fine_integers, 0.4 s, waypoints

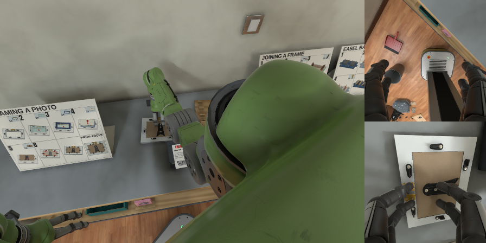R 531 -381 41, -15 14 -98, -71 68 21, 41, tips 18 -28 147, 18 28 147, -18 28 146, -18 -28 147. L 346 176 206, 0 0 -100, 0 -100 0, 126, tips 18 74 147, 18 -74 147, -18 -74 147, -18 74 147. Base. Head -48 55. Camera 81 -55 804, 38 -43 -82, -75 -67 0
53113,-38110,4123,11990,-27998,-2913,4074,1840,-2836,14654,1842,2837,14689,-1842,2778,14640,-1842,-2808,14662,34621,17583,20550,-31411,-1,27,12610,1842,7400,14657,1842,-7408,14654,-1842,-7408,14653,-1842,7408,14653,0,0,0,-8414,9568

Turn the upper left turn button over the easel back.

53088,-38105,5596,12162,-28418,-1600,4029,1840,-2786,14702,1842,2848,14683,-1842,2837,14631,-1842,-2753,14658,34577,17599,20559,-31419,-1,35,12610,1842,7401,14657,1842,-7409,14653,-1842,-7409,14653,-1842,7409,14653,-9,-5,2,-8387,9565
